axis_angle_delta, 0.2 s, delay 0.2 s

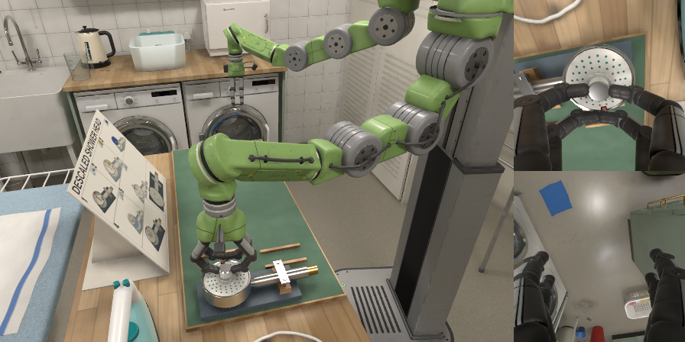R 580 -562 86, 0 0 -100, 0 100 0, 126, tips 18 -74 147, 18 74 147, -18 74 147, -18 -74 147. L 588 448 88, 0 1 -100, 100 0 0, 20, tips 18 17 131, 18 -19 131, -18 -5 129, -18 5 129. Base. Camera 524 994 653, -1 -85 -53, -100 3 -2

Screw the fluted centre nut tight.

right position: 0.0 0.0 0.0; rotation: 0.63 -0.77 0.03 0.1
left position: -1.4 0.5 0.0; rotation: 0.00 0.01 -1.00 51.2; gripper: 0.5; thumb: 0.0 -1.4 -0.8; index: -0.1 2.2 -1.2; middle: 0.0 1.8 -1.2; ring: 0.0 -1.8 -1.2
base: 0.0 0.0 0.0
